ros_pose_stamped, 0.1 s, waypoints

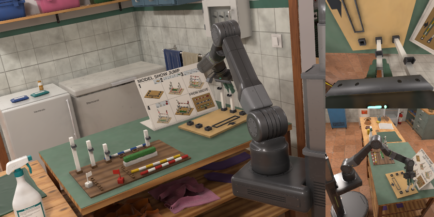R 508 -500 141, -10 -41 -91, 97 -24 0, 15. Base. Camera -603 1297 763, 64 -71 -30, -77 -62 -16
pose: {position: {x: 0.5081, y: -0.5000, z: 0.1406}, orientation: {x: 0.768, y: 0.602, z: -0.170, w: 0.134}}
gripper: {position: 0.0150}
base: {forward: 0.0000, left: 0.0000, turn_left: 0.000}

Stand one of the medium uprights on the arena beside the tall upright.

pose: {position: {x: 0.5088, y: -0.5001, z: 0.1355}, orientation: {x: 0.767, y: 0.603, z: -0.170, w: 0.135}}
gripper: {position: 0.0000}
base: {forward: 0.0006, left: 0.0003, turn_left: 0.000}
